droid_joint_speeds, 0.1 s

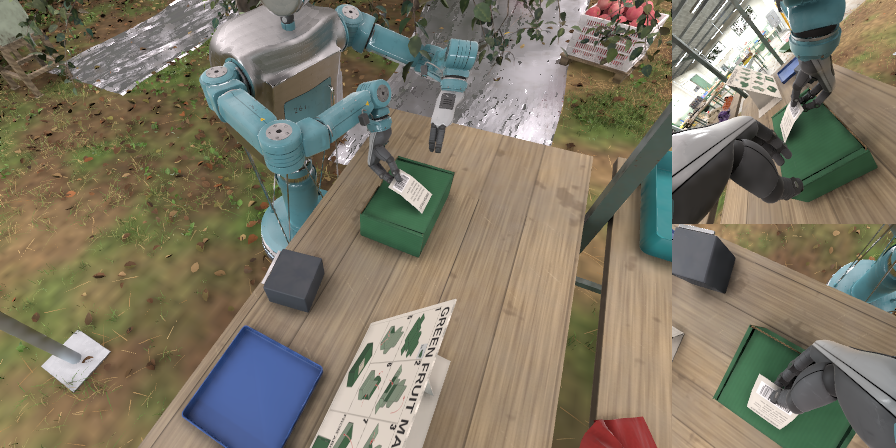R joints 101 14 -89 105 61 -102 -94, 549 -57 149, 90 -10 -44, -45 -17 -88, 0, tips 16 40 124, 21 52 125, 4 51 125. L joints 78 29 -44 95 76 -87 -12, 559 102 178, 0 0 -100, -43 90 0, 30, tips 15 -24 125, 21 -69 125, 4 -69 125. Torso joints 210. Base. Camera 937 -624 810, -47 41 -78, 71 70 -6

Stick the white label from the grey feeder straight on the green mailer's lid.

[0.03, -0.09, -0.14, -0.38, 0.51, 0.08, -0.28, 1.00, 0.000, 0.000, 0.000, 0.000, 0.000, 0.000, 0.000, 0.000, 0.000, 0.08, -0.43, -0.21, -0.42, -0.26, 0.17, -0.01, 0.68, 0.000, 0.000, 0.000, 0.000, 0.000, 0.000, 0.000, 0.000, 0.000, 0.011, 0.000, 0.000, 0.00]
